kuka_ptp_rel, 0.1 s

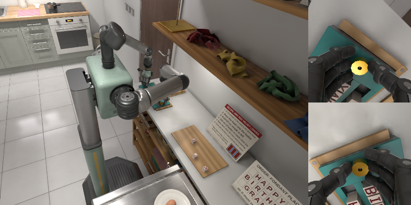R joints 92 -8 -108 79 -71 5 15, 474 113 74, 0 1 -100, -95 30 0, 22, tips 0 -20 145, 23 15 146, 0 19 147, -23 15 146. L joints 106 63 -126 105 -67 1 -16, 471 397 72, -1 0 -100, 83 56 0, 22, tips 0 20 145, 23 -15 146, 0 -20 147, -23 -17 146. Torso joints 802. Base. Camera -155 -901 1104, 36 66 -66, 90 -43 6

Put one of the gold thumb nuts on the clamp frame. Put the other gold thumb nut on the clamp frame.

R: PTP_REL {A1 0.02, A2 0.16, A3 0.26, A4 0.21, A5 -0.22, A6 -0.16, A7 11.95}
R: GRIP(6.4)
R: SET_thumb({thumb_x 0.0, thumb_y 1.2, thumb_z 0.0})
R: SET_index({index_x 0.0, index_y -1.3, index_z -0.1})
R: SET_middle({middle_x 0.0, middle_y -1.4, middle_z -0.9})
R: SET_ring({ring_x 0.0, ring_y -1.4, ring_z 0.0})
L: PTP_REL {A1 0.65, A2 -0.13, A3 -0.75, A4 0.10, A5 0.25, A6 0.06, A7 -12.28}
L: GRIP(6.8)
L: SET_thumb({thumb_x 0.0, thumb_y -2.8, thumb_z 0.1})
SET_torso({t1 -1.1})
